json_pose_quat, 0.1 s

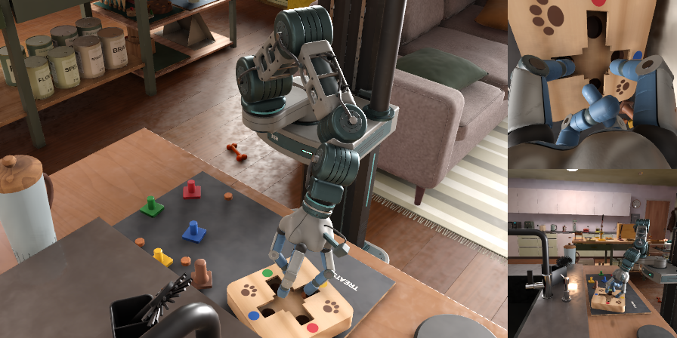R 546 307 853, 38 -10 -92, 37 -90 25, 22, tips 0 -48 158, 48 0 158, 0 -7 143, 23 0 98. Camera 1205 759 1712, -62 -51 -59, -64 77 0
{"arm": {"position": [0.546, 0.307, 0.853], "rotation": [0.089, 0.957, 0.211, 0.180], "gripper": 0.022, "thumb": [0.000, -0.048, 0.158], "index": [0.048, 0.000, 0.158], "middle": [0.000, -0.007, 0.143], "ring": [0.023, 0.000, 0.098]}}

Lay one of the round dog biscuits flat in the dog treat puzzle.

{"arm": {"position": [0.547, 0.304, 0.852], "rotation": [0.089, 0.956, 0.211, 0.181], "ring": [0.023, 0.000, 0.099]}}
